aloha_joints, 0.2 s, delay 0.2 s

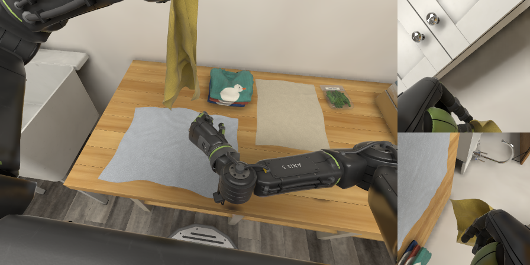R joints 59 24 -99 130 -20 -81 10, 421 22 992, 91 -18 -36, 21 98 4, 28, tips 15 16 124, 16 76 125, 6 43 75, -10 40 66, -21 39 60. L joints 100 27 -66 121 26 -115 75, 505 105 1312, 66 15 -74, -72 -18 -67, 0, tips 15 -37 126, 18 -50 125, 7 -45 64, -10 -43 57, -22 -42 51. Torso joints 469. Base. Head 8 56. Camera 94 10 1426, 55 8 -83, 14 -99 0
[1.741, 0.468, -1.152, 2.117, 0.459, -2.013, 1.302, 0.00, 0.015, -0.037, 0.126, 0.018, -0.050, 0.125, 0.007, -0.045, 0.064, -0.010, -0.043, 0.057, -0.022, -0.042, 0.051, 1.037, 0.422, -1.728, 2.267, -0.341, -1.414, 0.182, 0.29, 0.015, 0.016, 0.124, 0.016, 0.076, 0.125, 0.006, 0.043, 0.075, -0.010, 0.040, 0.066, -0.021, 0.039, 0.060, 0.469, 0.000, 0.000, 0.000, 0.141, 0.976]

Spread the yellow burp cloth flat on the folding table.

[1.877, 0.478, -1.300, 2.081, 0.570, -2.007, 1.441, 0.00, 0.016, -0.050, 0.121, 0.018, -0.038, 0.121, 0.007, -0.045, 0.063, -0.010, -0.043, 0.056, -0.021, -0.041, 0.051, 1.027, 0.371, -1.772, 2.233, -0.395, -1.446, 0.143, 0.29, 0.015, 0.016, 0.124, 0.016, 0.077, 0.125, 0.006, 0.043, 0.075, -0.010, 0.040, 0.066, -0.021, 0.039, 0.060, 0.471, 0.000, 0.000, 0.000, 0.139, 0.976]
